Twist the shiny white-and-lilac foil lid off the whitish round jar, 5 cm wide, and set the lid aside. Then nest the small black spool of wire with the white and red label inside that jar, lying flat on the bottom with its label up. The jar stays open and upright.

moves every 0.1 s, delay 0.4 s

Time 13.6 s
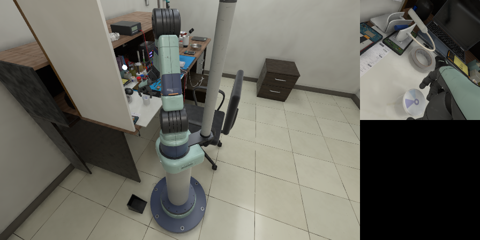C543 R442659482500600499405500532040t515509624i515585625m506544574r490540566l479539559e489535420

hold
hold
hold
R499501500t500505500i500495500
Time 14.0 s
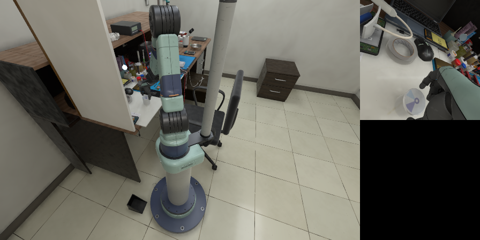C543 R442659482500600500426500568040t515509624i515585625m506544574r490540566l479539559e489532412

R499502500
Ri500495500
Rt500504500i500495500
Ri500495500
Rt500504500i500500501
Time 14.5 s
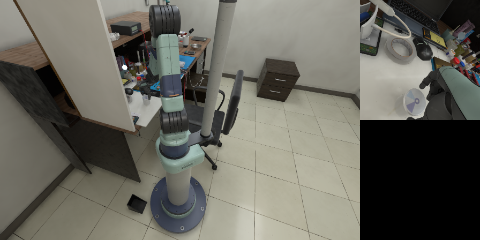C543 R442659481500600500427499569039t515510624i515583625m506544574r490540566l479539559e489532412

Rt501506499i501493499m500500499r500500499
Rt501514498i502485497m500500497r500500497l500500498
Rt501520496i502477495l501500497
Ri502480496m500500497r500500497
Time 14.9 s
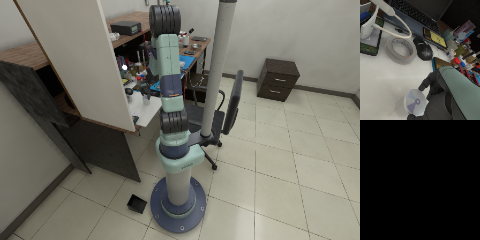C543 R442659482500600501427499568032t515514624i515578625m506544574r490540566l479539559e489532412

R500502500t501522496i502478496m500500497r500500497l501501498
R500503499500494500500t501520497i502480496m500500497r500500497l501501498
R500503499499484499500t501513499i501487498m500500497r500500497l500500498
R500502499499470499500t501507499i501493499m500500497r500501498l500500498
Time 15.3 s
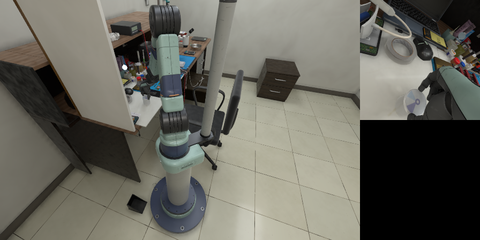C543 R442659482500600501427499568029t515516624i515576625m506544572r490540564l479539557e489532412

R500502500499455499500t500506500i501495500
R501502500500445500500m500500501r500501500l500500501
R501503500500440500500r500501501
R501503499499438500500m500500502r500500502
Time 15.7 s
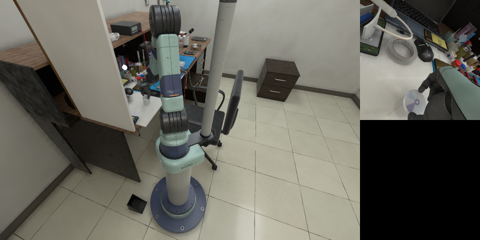C543 R442659482500600501425499566027t515517624i515574625m506544569r490540561l479540555e489532412

R501503499499438500500
R502502500499438500500m500500501l500500501
R502502500499438500500
R501503500499437499500
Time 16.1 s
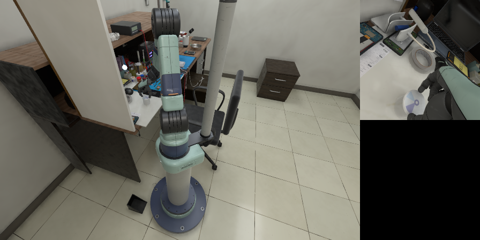C543 R442659482500600501401500515028t515516625i515575625m506544568r490541560l479540555e489536420

R501503500499437499500
R501503500499437499500
R501503501499438499500
R500503501499438499500
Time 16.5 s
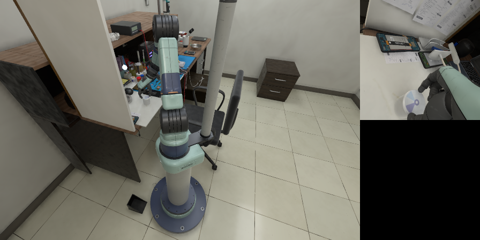C543 R442658481500600501414500449028t515517625i515575625m506544569r491541561l478540556e487543432

R500502501500438499500
R500502500500444500500
R500503500500453500500
R500503501499468499500
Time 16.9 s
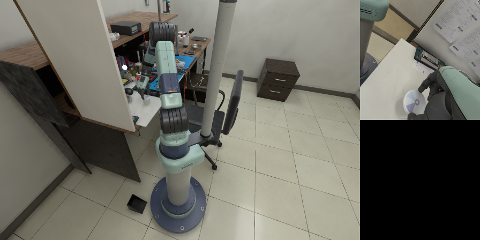C543 R442658481500600501468501405028t515517625i515575625m506544569r491541561l478540556e481550440

R499503500500481499500
R499503500500492499500
R499503500
hold
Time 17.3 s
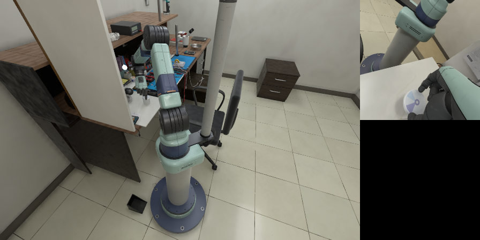C543 R442658481499600501530501405028t515517625i515576625m506544569r491541561l478540556e475554442

hold
R500500500
hold
hold
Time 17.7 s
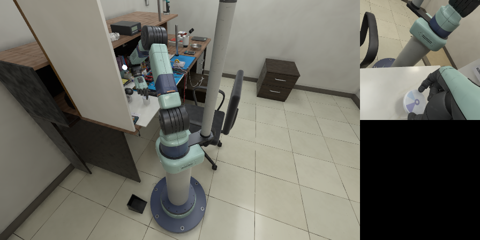C543 R442658481500600501545500411028t515517625i515576625m506544569r491541561l478540556e473554442

Rt500507499i501490499
R500500500t501507499
Rt501508499
Rt501508499i501491499
Rt501508498i501491498m500500499l501500499
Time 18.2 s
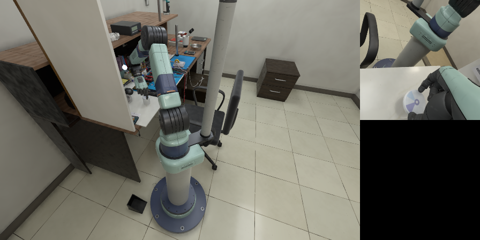C543 R442658481500600501545500411027t515518625i515575626m506544569r491541561l478540556e473554441

Rt501509498i501490498r499501499
Rt501506499i501493499m501500500r499500500
Rt500499500i500501500m500500502r500500502l500500502
Rt500492500i500508500m500500505r500499505l500498503
Rt500490500i500510500m499500505
Rt500490500i500512500m500500502r500500502l500500502
Ri500509500m500500502r500500501
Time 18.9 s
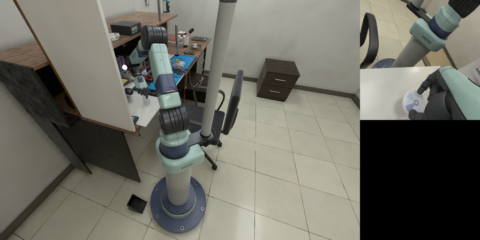C543 R442658481500600500545500411020t515522624i515571625m507544569r490541561l479540555e473554441

Rt500499501
Rm500500501l501500501
R500503500t500501500
R500505500i500499500e504503505
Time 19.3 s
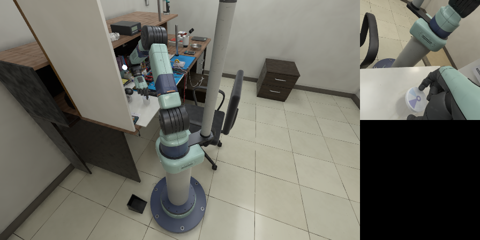C543 R442658482500600500545500411035t515513624i515581625m506544573r490540565l478539558e473554441

R500506500
Ri500497500
Ri500496500
Ri500494501
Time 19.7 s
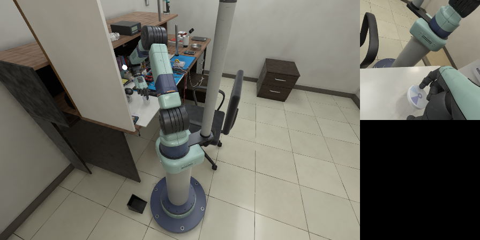C543 R442658481500600500545500411037t515513624i515585625m506544574r490540566l479539559e473554441

Ri500494501
Ri501493501
Ri501492500
R499504501t500504500i501494500
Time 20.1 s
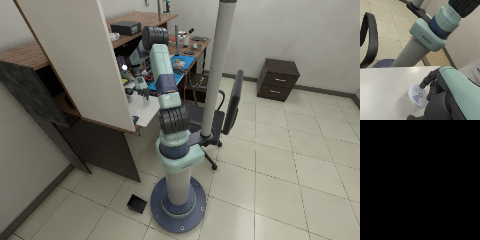C543 R442659481501600500545499411037t515513624i515585625m506544574r490540566l479539559e474555443

R499506502i501494500e504503504
Rt500504500i500495500e505504505
R499506502t500503500
Rt500503500i501495500
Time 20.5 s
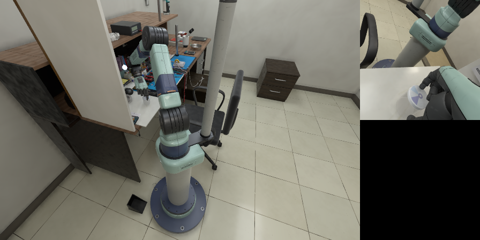C543 R442659481501600499545499411036t515513624i514583625m506544574r490540566l479539559e474555443

Rt500503500i501494501
Rt500503500
Rt500503500
Rt500503500i501501500
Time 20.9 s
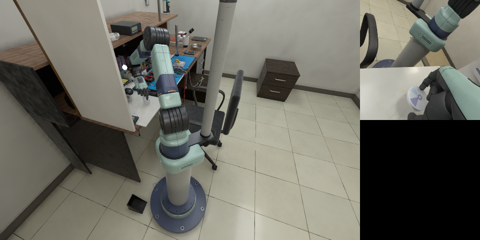C543 R442659481501600499545499411030t515517624i514581625m506544574r490540566l479539559e475555444

Rt500499500i501498500
Rt500502500i501495500
R499505502t500499500i501495501
R498504503t500497500i501497501e505503504
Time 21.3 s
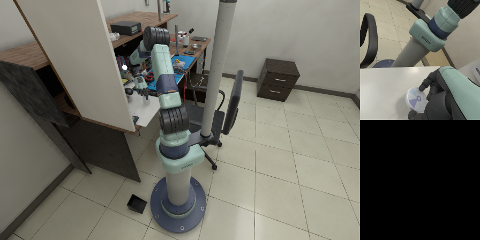C543 R442658481501600499545498411026t515521624i514579625m506544574r490540566l479539559e475555444

R498503504t500494500i501499501e508504506
R498502504e509504506
R499499503
R499497502
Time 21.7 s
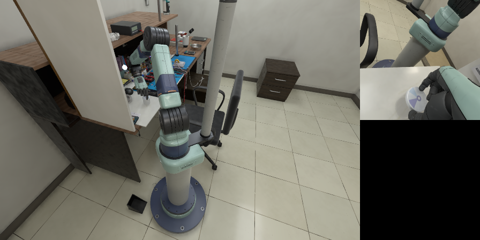C543 R442658482501600499545499411026t515521624i515579625m506544574r490540566l479539559e475555444

R500497501i500501500
hold
hold
R500499500
